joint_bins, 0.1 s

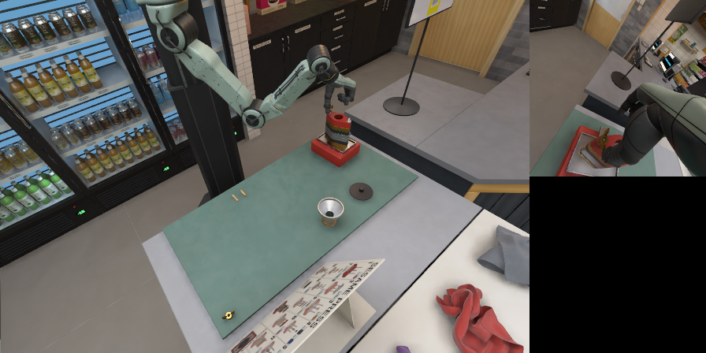R joints -59 33 106 26 -109 -28, 293 547 1075, 0 0 -100, -22 98 0, 51, tips 18 8 148, 20 103 150, 8 52 89, -13 48 79. Torso joints 678. Base. Camera 1157 56 1685, -68 12 -72, 27 96 -10

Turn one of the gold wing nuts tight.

126 126 132 128 127 129 115 128 128 128 128 128 128 128 128 128 128 128 128 128 128 128 128
